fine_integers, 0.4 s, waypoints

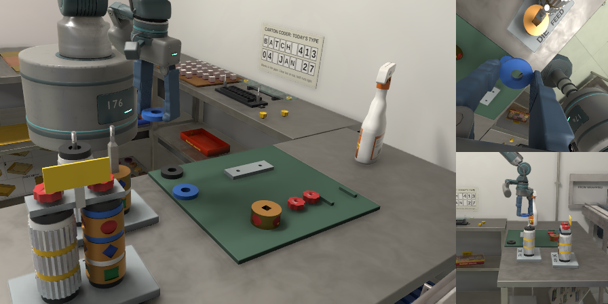R 516 -251 206, -10 1 -100, -99 -2 10, 55. Camera 1083 -844 477, -48 78 -41, 83 55 7
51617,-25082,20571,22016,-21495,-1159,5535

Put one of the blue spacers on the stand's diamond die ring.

50449,-33350,23149,19095,-24124,-1176,4067
